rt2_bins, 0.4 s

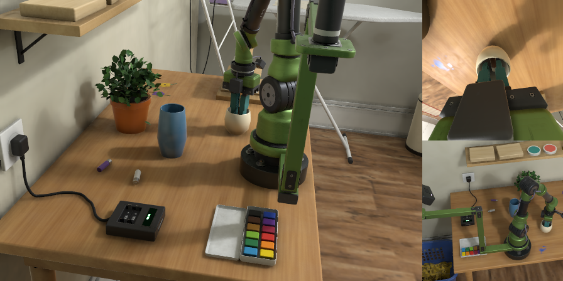R 113 -210 61, 0 0 -100, 94 -35 0, 17. Camera 36 1024 593, 11 -88 -45, -99 -15 6

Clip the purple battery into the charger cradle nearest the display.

0 138 155 181 128 126 130 188
